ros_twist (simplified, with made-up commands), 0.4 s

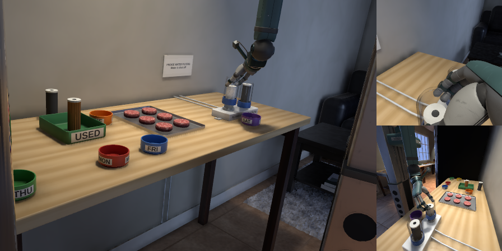R 411 -441 142, 63 -6 -77, -9 -100 0, 50, tips 15 12 125, 21 76 125, 4 77 125. Camera -28 836 361, 41 -86 -30, -88 -46 11

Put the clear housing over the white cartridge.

twist: {linear: {x: -0.001, y: -0.001, z: -0.044}, angular: {x: 0.00, y: 0.00, z: 0.00}}
gripper: {position: 0.035}
thumb: {thumb_x: 0.000, thumb_y: 0.000, thumb_z: 0.000}
index: {index_x: 0.000, index_y: 0.000, index_z: 0.000}
middle: {middle_x: 0.000, middle_y: 0.000, middle_z: 0.000}
